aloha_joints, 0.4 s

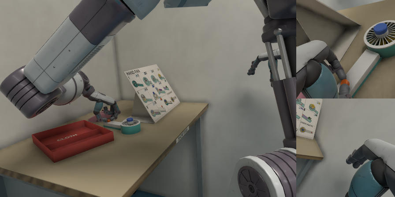R joints -4 32 23 134 43 -60 -2, 513 -396 180, 34 5 -94, 93 15 34, 119, tips 21 -14 152, 30 130 154, 6 130 154. L joints 43 49 -30 83 88 -71 -67, 661 368 25, 1 -1 -100, -26 96 -1, 3, tips 25 -42 132, 27 -74 135, 9 -56 79. Torso joints 524. Base. Camera -432 378 358, 96 -20 -21, -22 -97 -8
[0.754, 0.860, -0.531, 1.451, 1.540, -1.245, -1.176, 0.02, 0.025, -0.042, 0.132, 0.027, -0.074, 0.135, 0.009, -0.056, 0.079, -0.074, 0.555, 0.410, 2.334, 0.751, -1.051, -0.031, 1.00, 0.021, -0.014, 0.152, 0.030, 0.130, 0.154, 0.006, 0.130, 0.154, 0.524, 0.000, 0.000, 0.000]

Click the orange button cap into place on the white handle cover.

[0.751, 0.859, -0.532, 1.449, 1.539, -1.243, -1.179, 0.07, 0.026, -0.038, 0.131, 0.027, -0.077, 0.134, 0.008, -0.056, 0.079, -0.075, 0.554, 0.410, 2.333, 0.751, -1.050, -0.032, 1.00, 0.021, -0.014, 0.152, 0.030, 0.130, 0.154, 0.006, 0.130, 0.155, 0.525, 0.000, 0.000, 0.000]
